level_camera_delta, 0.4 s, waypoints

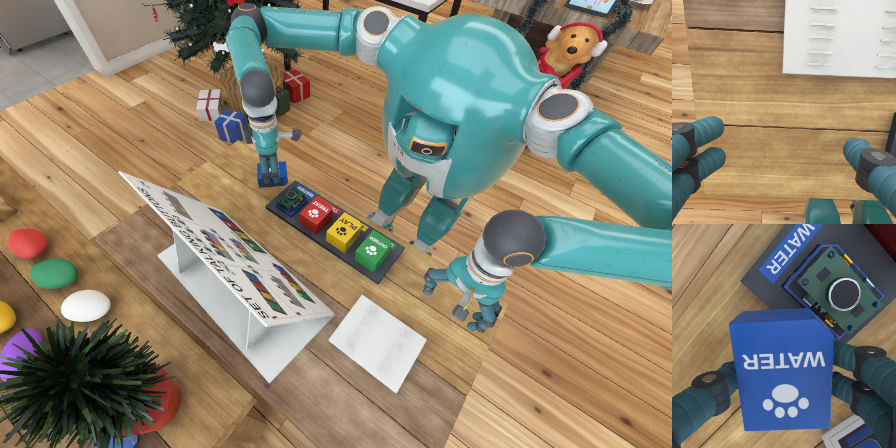R -146 617 600, 0 100 -1, 15 -1 -99, 52, tips 0 -34 145, 12 35 146, -12 34 147. L 241 577 226, -1 100 0, -80 0 61, 80, tips 0 49 146, 12 -48 146, -12 -48 147. Base. Camera 711, 3 82 58, 100 -4 0

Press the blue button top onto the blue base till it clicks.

R541500464500425500485t500528491i500477494m500477494 L500501500500500500501t500500500i500499500m500499500 B500500500
